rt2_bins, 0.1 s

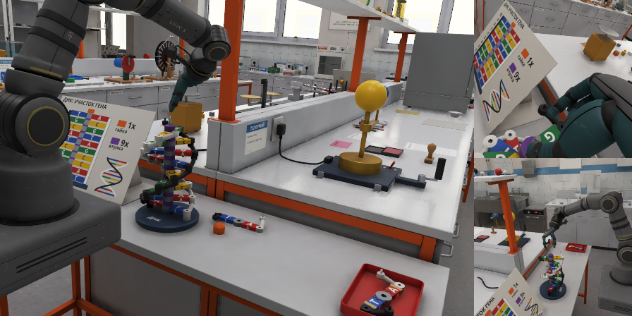R 471 35 319, -28 32 -91, 76 66 0, 22, tips 13 15 104, 13 63 106, 5 36 58. Base. Camera -341 -646 487, 83 49 -27, 52 -85 7

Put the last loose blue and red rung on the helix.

0 135 117 126 128 128 128 175 128 128 128 128 128 128 128 128 128 128 128 128
